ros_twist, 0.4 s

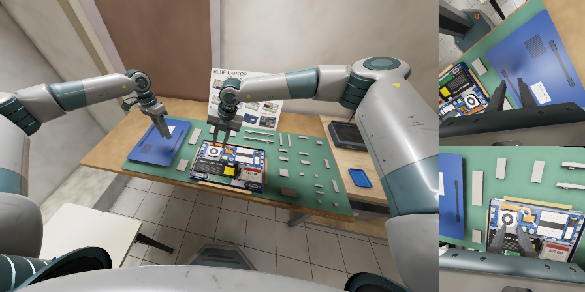R 576 41 106, 2 15 -99, -14 -98 -16, 31. L 616 304 98, -10 -16 -98, 51 84 -19, 33. Base. Camera 134 8 604, 65 5 -76, 8 -100 0

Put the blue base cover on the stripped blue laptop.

right_twist: {linear: {x: 0.074, y: 0.227, z: -0.008}, angular: {x: 0.08, y: -0.01, z: 0.00}}
right_gripper: {position: 0.031}
left_twist: {linear: {x: 0.079, y: 0.213, z: -0.003}, angular: {x: -0.08, y: 0.04, z: 0.57}}
left_gripper: {position: 0.030}
cmd_vel: {linear: {x: 0.000, y: 0.000}, angular: {z: 0.000}}
